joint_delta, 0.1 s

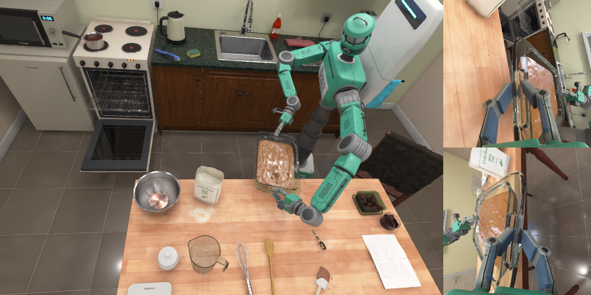R joints 81 -21 76 85 26 42 -27, 349 380 1024, 33 79 -51, -7 -52 -85, 13. L joints 148 75 -36 54 32 -87 -55, 348 769 1028, 59 -66 -46, 13 -49 86, 15. Torso joints 415. Base. Camera 625 1412 2059, 1 -64 -77, -98 -16 11

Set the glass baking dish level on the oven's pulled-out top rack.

R503499503506504510503487 L514493476508510500490485 B484460430
